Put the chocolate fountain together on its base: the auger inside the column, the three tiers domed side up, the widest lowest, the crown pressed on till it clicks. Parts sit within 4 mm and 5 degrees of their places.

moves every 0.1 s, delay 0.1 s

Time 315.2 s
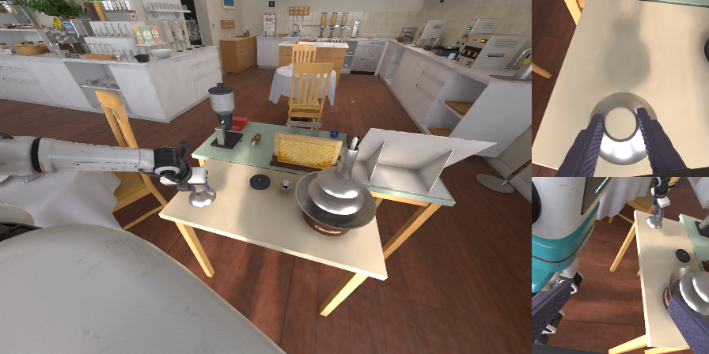C542 R571543237440567543540478589128e608547151 L435623375499587549600500502045e378536303 E534542

L541467497500509500500
L542468497500509500500
L542468496500509500500
L542468496500508500500
L542468496500508500500e518509522
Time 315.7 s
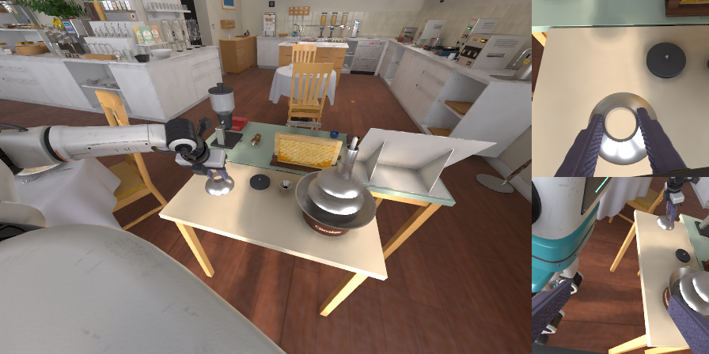C542 R571543237440567543540478589128e608547151 L458605373507587548599500486045e384542311 E534542

L542468496500509500500e521506523
L542468496500509500500
L541468496500509500500
L541468496500509499500
L542468496500508499500
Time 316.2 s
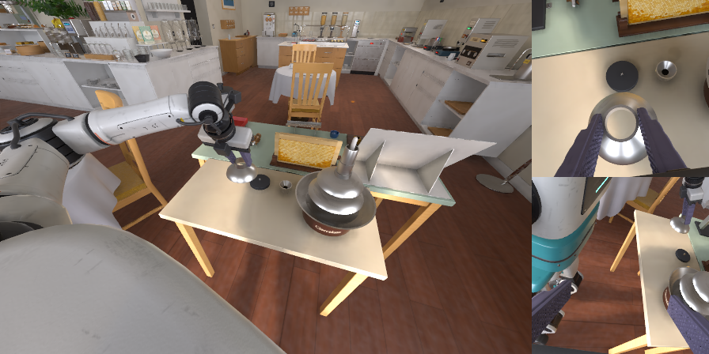C542 R571543237440567543540478589128e608547151 L481587370515588546595500469045e399545324 E534542

L542468496500509500500
L542468496501509500500
L542468495501509500500
L542467495500509500500e537487515
L542467496500508499500
